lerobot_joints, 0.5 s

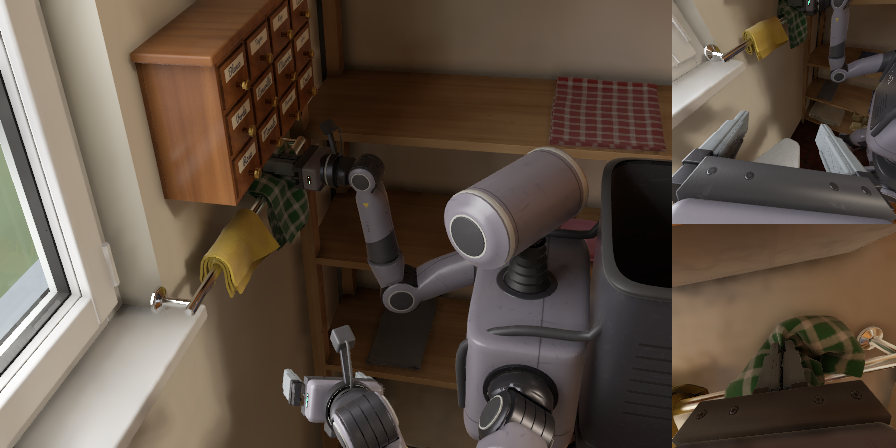R joints 63 -12 -5 108 161 83 2, 587 -200 1316, 99 -10 -3, -10 -99 0, 7. L joints 33 82 27 109 -48 91 -31, 317 340 1285, 48 -72 -49, -88 -40 -27, 94. Torso joints 376. Camera 44 1089 2082, 25 -79 -55, -96 -27 -6
{"right_j1.pos": 62.9, "right_j2.pos": -11.9, "right_j3.pos": -5.0, "right_j4.pos": 107.9, "right_j5.pos": 161.2, "right_j6.pos": 83.2, "right_j7.pos": 1.7, "right_grip.pos": 8, "left_j1.pos": 33.4, "left_j2.pos": 81.9, "left_j3.pos": 26.8, "left_j4.pos": 109.0, "left_j5.pos": -48.5, "left_j6.pos": 90.8, "left_j7.pos": -30.9, "left_grip.pos": 100, "t1.pos": 375.8}

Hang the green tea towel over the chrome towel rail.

{"right_j1.pos": 63.6, "right_j2.pos": -12.1, "right_j3.pos": -5.1, "right_j4.pos": 107.2, "right_j5.pos": 160.4, "right_j6.pos": 83.8, "right_j7.pos": 1.9, "right_grip.pos": 68, "left_j1.pos": 33.4, "left_j2.pos": 81.9, "left_j3.pos": 26.8, "left_j4.pos": 109.0, "left_j5.pos": -48.5, "left_j6.pos": 90.8, "left_j7.pos": -30.9, "left_grip.pos": 100, "t1.pos": 375.8}
